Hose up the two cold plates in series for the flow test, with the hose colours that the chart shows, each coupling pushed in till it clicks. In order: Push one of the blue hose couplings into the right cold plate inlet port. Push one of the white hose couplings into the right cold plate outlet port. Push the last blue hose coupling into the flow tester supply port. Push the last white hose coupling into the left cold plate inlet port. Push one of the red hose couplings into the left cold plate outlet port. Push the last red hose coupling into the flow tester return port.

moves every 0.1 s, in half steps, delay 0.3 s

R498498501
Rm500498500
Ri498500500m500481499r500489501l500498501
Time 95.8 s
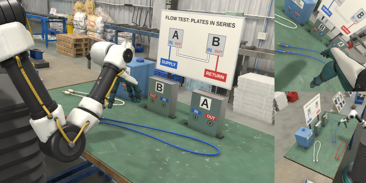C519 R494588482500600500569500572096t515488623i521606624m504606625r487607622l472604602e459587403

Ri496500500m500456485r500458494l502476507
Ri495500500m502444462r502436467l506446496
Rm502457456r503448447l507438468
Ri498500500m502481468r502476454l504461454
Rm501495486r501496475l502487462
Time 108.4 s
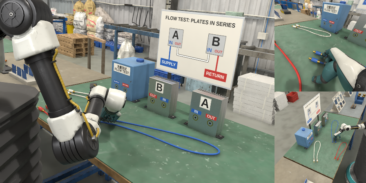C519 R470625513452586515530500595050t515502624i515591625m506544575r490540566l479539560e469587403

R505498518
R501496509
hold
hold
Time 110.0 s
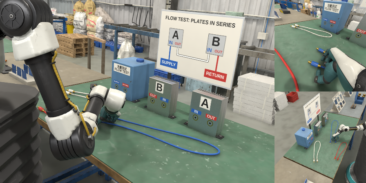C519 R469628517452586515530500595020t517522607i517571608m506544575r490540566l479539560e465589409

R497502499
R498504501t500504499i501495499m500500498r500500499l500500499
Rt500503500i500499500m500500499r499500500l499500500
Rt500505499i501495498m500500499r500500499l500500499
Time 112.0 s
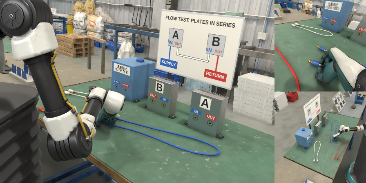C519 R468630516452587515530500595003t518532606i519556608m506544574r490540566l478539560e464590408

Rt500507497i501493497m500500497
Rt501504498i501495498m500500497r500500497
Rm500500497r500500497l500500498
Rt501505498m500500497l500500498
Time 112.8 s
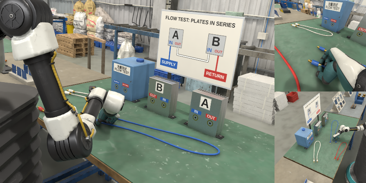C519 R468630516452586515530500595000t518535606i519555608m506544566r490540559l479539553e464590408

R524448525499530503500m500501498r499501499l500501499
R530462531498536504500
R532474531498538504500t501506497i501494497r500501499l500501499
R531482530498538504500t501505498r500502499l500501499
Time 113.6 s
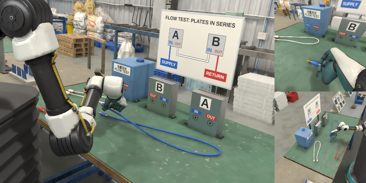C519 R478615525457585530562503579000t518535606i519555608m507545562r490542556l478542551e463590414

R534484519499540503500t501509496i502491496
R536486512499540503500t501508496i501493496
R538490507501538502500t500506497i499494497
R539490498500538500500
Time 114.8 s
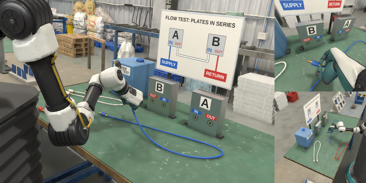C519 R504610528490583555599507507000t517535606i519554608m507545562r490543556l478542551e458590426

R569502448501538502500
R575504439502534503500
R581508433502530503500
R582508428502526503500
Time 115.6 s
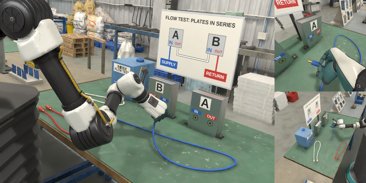C519 R534613506514582555591511460000t517535606i519554608m507545562r490543556l478542551e476584416

R535502465501510502500
R515500483
R504498495500502500500
hold
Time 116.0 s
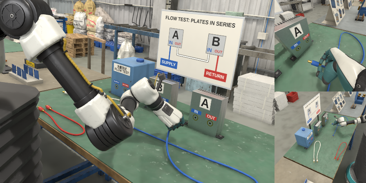C519 R548615494519581555586514450000t517535606i519554608m507545562r490543556l478542551e489575405

hold
hold
hold
R509504511503510501500
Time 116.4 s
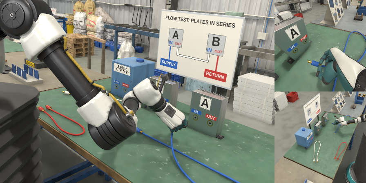C519 R549615493520581555585514449000t517535606i519554608m507545562r490543556l478542551e491573403

R522512524504520499500
R532518534506528498500
R535520539506532498500t501508497i501493496
R535516539506526498500t502509496i502492495
R534510538504518499500t502510495i502491494
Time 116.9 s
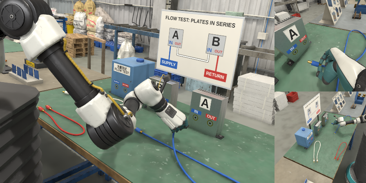C519 R552616495523580555581515444000t517535606i519555608m507545562r490543556l478542551e489576408

R531502533502510499500t502511495i502489494
R525496527t502512493i500489493
R513494516t503513493i501488493
R503494505t502511494i502490494
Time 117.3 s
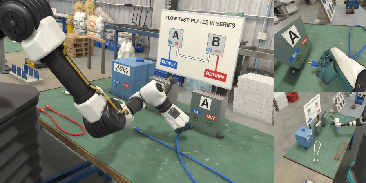C519 R560620503533578553570517431000t517535607i521554608m507545562r490543556l478542551e484578426

Rt502508496i501493496
R499496498502500499500t502506497i501494497
hold
hold
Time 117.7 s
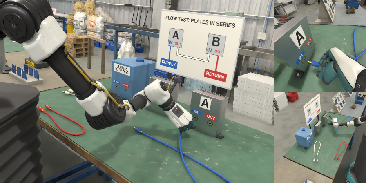C519 R564620507534578552569517430000t516535607i519554608m507545562r490543556l478542551e483577433

Rt502507497
R501496502
R510498505
R514498507
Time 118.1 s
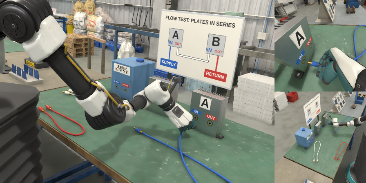C519 R564620507534577553569517430000t516534607i519554608m507545562r490543556l478542551e483577433

R513498508
R511496510
R508496509
R504496507
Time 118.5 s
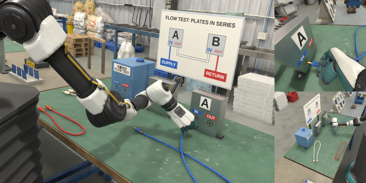C519 R566621508534578553569517430000t516534607i519554608m507545562r490543556l478542551e484576435

R503500505
R502502503
R501500504i501493496
R499496503497500502500t503509496i502492496
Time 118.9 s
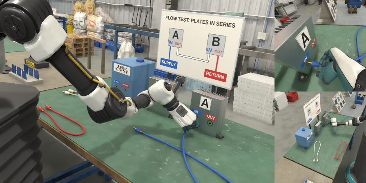C519 R568621510534578553569517430000t516534607i519554608m507545562r490543556l478542551e484574439

R497488502491498508500t503510495i502491495
R494480502487496513500t503511494i502490494
R495476503487494513500t503512493i501489493
R498476504487494513500t502513493i501488493
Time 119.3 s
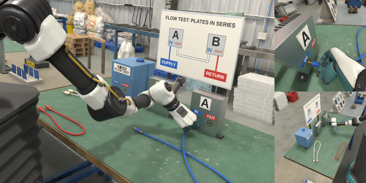C519 R569622510533579552569517430000t516535607i520554608m507545562r490543556l478542551e484574441

R498476504487494513500t503513493
R499480506489496509500
R501486509t503513493
R501490509
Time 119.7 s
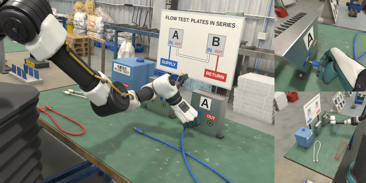C519 R567619510523586545570517430000t516535607i519554608m507545562r490543556l478542551e486571443

hold
hold
hold
R502488511
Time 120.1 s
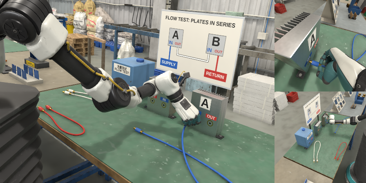C519 R567618510520589541570517430000t516535607i519554609m507545562r490543556l478542551e486569447

R504484514
R506482517
R505484516502498499500
R508486519
R509488518
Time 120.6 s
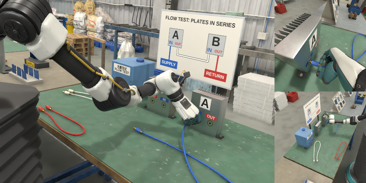C519 R568618511520589541570517430000t517535607i519554609m507545562r490543556l478542551e486568448

R509490521
R507490522
R502490518
R503488519
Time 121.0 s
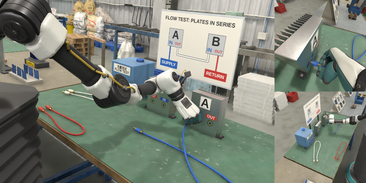C519 R568617511520589541570517430000t516535607i519555609m507545562r490543556l478542551e486567450

R504486521
R506484520
R509486521
R509488521
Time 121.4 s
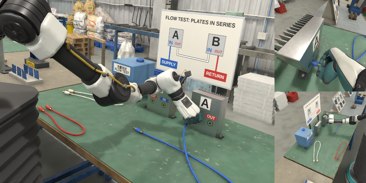C519 R569617512520589541569517430000t517536607i519555609m507545562r490543556l478542551e486566451

R510490522
hold
R505492516
R502494506
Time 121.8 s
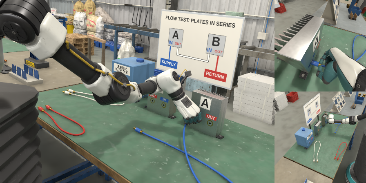C519 R569617512520589541569517430000t517536607i519555609m507545562r490543556l478542551e486565452

R497496499
R495496496
hold
hold
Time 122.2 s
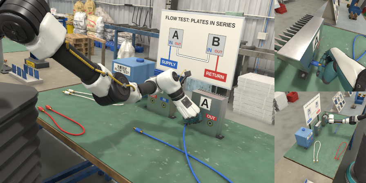C519 R569617512520589542570517430000t517536607i519555608m507545562r490543556l478542551e486566451

R494494499
hold
hold
Rt502511494i502489493m500500501r500500501l500500501
Rt501504497i500498496m500499505r500498503l500500503
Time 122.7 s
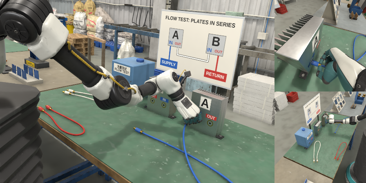C519 R569617512520589542570517431000t517535607i519555609m507545562r490543556l478542551e487567449

Rt500494499i499509499m500498508r500497506l501498506
Rt500491500i498513499m500499506r500498508l501498507
Rt500489502i499513500
Rt500494500i499507500m500500505r500500504l500499503
Ri500501500r500500502
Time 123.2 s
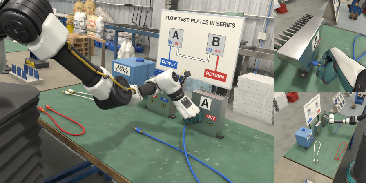C519 R568617512520589542570517431002t517534606i518559607m507543568r490541560l478540555e486567448

Rt500501499
hold
hold
R496484493
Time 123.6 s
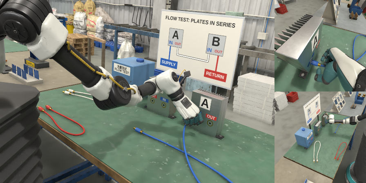C519 R568617512520588542570517431015t517526606i517568607m507543574r490540566l478539559e486568448

R491466489501500497500
R482454480501496494500
R473452472500490493500
R465454461502482492500
R458462453503472491500
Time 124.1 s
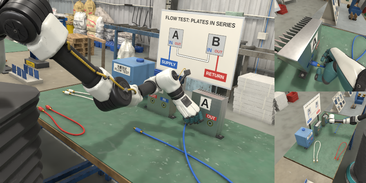C519 R568614511521588542570517431014t517526606i517567607m507543574r490540566l478539559e487568446

R456470450505468492500
R457476452505470492500
R463480462504474495500
R471486474503480498500
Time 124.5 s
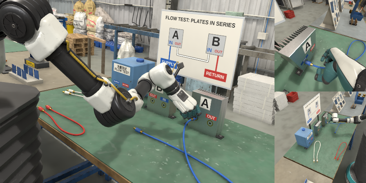C519 R562606504521586546579513440014t517526606i517567607m507543574r490540566l478539559e491572427

R481490486502488499500
R490494495
hold
hold
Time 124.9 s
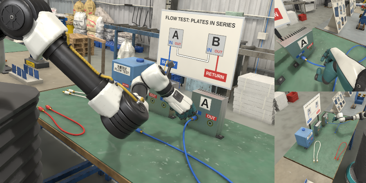C519 R554602496516584552589510456014t517526606i517567607m507543574r490540566l478539559e499565405

hold
hold
hold
R500496500
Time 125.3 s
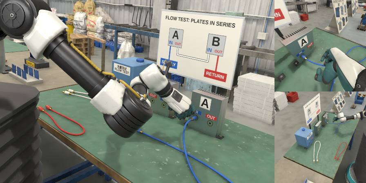C519 R553602495515584552590510458014t517526606i517567607m507543574r490540566l478539559e501563403

hold
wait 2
B503503503
B510511510
B519522519
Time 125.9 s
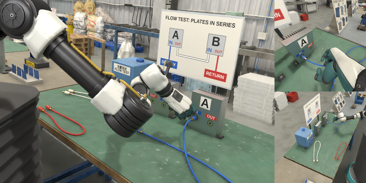C519 R553602495515584552590510458014t517526606i517567607m507543574r490540566l478539559e501563403

B528532527
B535540533
B538545537
B538544537
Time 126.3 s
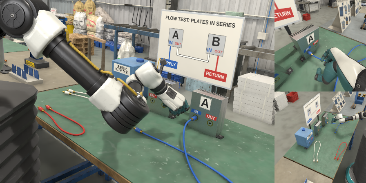C519 R545602507512584553592511461014t517526606i517567607m507543574r490540566l478539559e497563411

B534539534
B527532527
B518522518
B509510508
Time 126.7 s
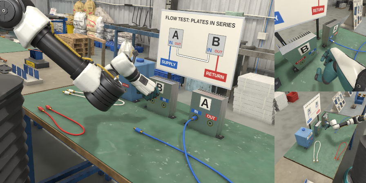C519 R517601543507584553595510471014t517526606i517567607m507543574r490540566l478539559e482564440

hold
hold
hold
hold
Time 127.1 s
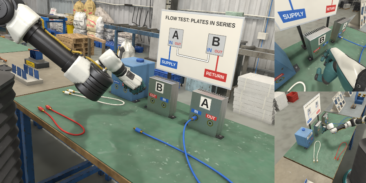C519 R505602556505584554596510475014t517526606i517567607m507543574r490540566l478539559e472562454

hold
hold
hold
hold
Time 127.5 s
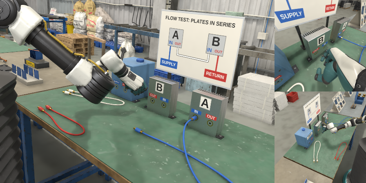C519 R506602555505584554596510475014t517526606i517567607m507543574r490540566l478539559e472563454

hold
hold
R482498512500490500500t499489501i499511500
R466498525501480497500t498484510i498520514
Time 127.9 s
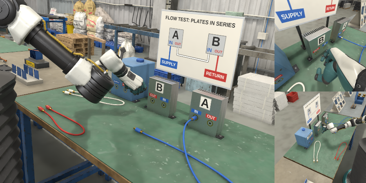C519 R506602555505584554596510475014t517526606i517567607m507543574r490540566l478539559e472563455

R452500536501470497500t498481516i498519517
R446500542501464497500t500485515i499511514
R441502545501462497500t502491508i500505505
R441502545501462497500t501497503
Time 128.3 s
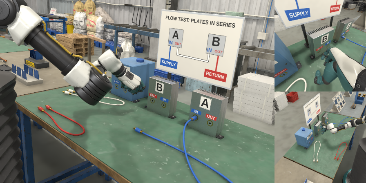C519 R502602558501584554598509484033t516515612i515582617m507543574r490540566l478539559e470565455

R441502545502462499500t500499501
R441500545502462499500
R441500545503462498500t498499500
R441502545503462498500
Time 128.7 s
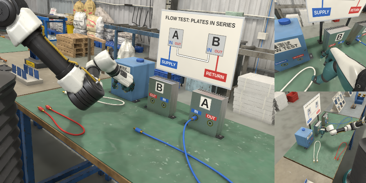C519 R490603568487584552599508511048t517504624i515591625m507543574r490540566l478539559e464572458

R440502546503462498500
R440500546502462499500
R440500546502462499500
R441500545503462498500
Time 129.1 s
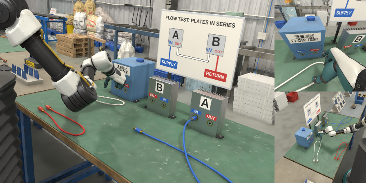C519 R477604577474584548592506538049t515503625i515591625m507543574r490540566l478539559e457576464

R441502545503462498500
R441502545502460499500
R441500545502462499500
R440500546503462498500
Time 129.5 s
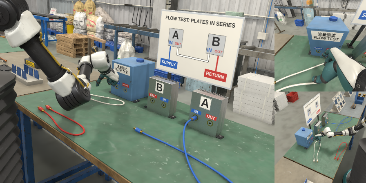C519 R465605587463583541579504562049t515503624i515591625m507543574r490540566l478539559e450579472

R438500545503462498500
R438500545504462499500
R441500545503462501500
R441504545502462499500
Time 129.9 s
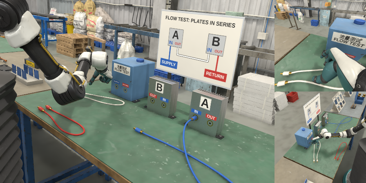C519 R452606596454583531559503581049t515503624i515591625m507543574r490540566l478539559e444580482

R440518544502464499500
R443534537503472501500
R456538521503482501500
R474534507
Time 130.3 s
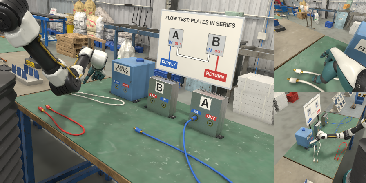C519 R440607606447583518534501594049t515503624i515591625m507543574r490540566l478539559e437576494

R490518499
hold
hold
hold
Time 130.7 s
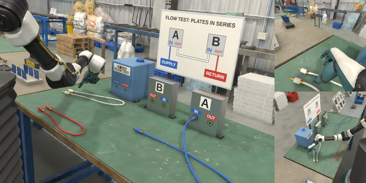C519 R432616610445583513523501597049t515503624i515591625m507543574r490540566l478539559e431572502

hold
hold
hold
R498496497
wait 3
R476508504500504493500
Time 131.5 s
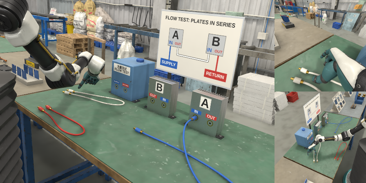C519 R432616610445583513524500597049t515503624i515591625m507543574r490540566l478539559e431573502

R455520508498508489500
R449526507498508489500
R463526505499506491500
R476526504
R486522500
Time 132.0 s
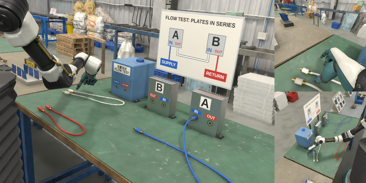C519 R428618611449585514526500596049t515503624i515591625m507543574r490540566l478539559e426574502

R489512486
R488502470
R488496463
R487496461
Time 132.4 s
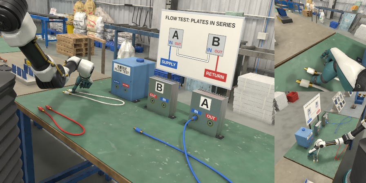C519 R423624612452587515529500596049t515503624i515591625m507543574r490540566l478539559e421575503

R489496464
R490496470
hold
R496498493
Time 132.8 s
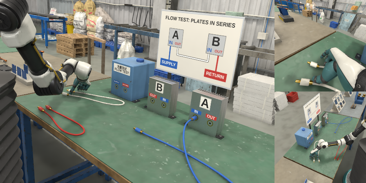C519 R421625606452587515529499596049t515503624i515591625m507543574r490540566l478539559e420580496

hold
hold
hold
R498498501t501505496i500492490
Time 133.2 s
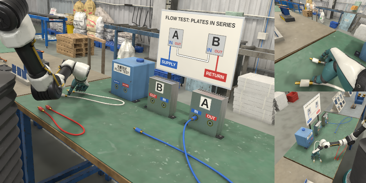C519 R420625602452587515529500596049t515503624i515591625m507543574r490540566l478539559e420582492

R497500507t502511488i501487482
R498502511t501512483
R498504511t500509486i501491491
R498508511t500509492i501490498
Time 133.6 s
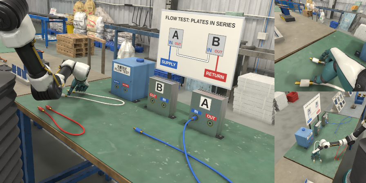C519 R420625602452587515529500596047t515504624i515588624m507543574r490540566l478539559e420582492

R496506512t501509497i501495500
R497506509t501505499i501495500
R497504507i500497500
R498502504i500497500
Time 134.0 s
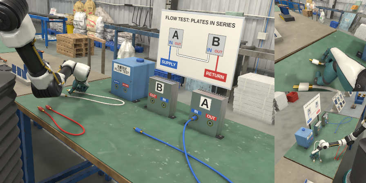C519 R419627605452587515529500596025t516518607i516573608m507543574r490540566l478539559e420581495

R498500501t500501500
R499502498t499500500i500498500
R499502498t500505499i501494498m500500498r500500498l501500499
Rt500502499i500498499m500501500r499500500l501500500
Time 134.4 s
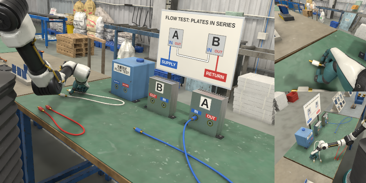C519 R419628607452587515529500596017t517523606i517568608m507543574r490540566l478539559e419579498

R496498498t501502500i500502500r500500501
Rl500500501
Rt500500501
R499498498
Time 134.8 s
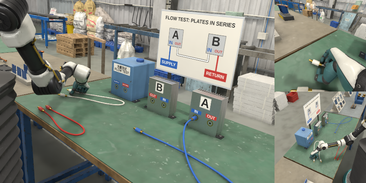C519 R419629607452587515529500596012t517526606i518564607m507543573r490540565l479539559e419579498

hold
hold
hold
Rt500505500i500495501
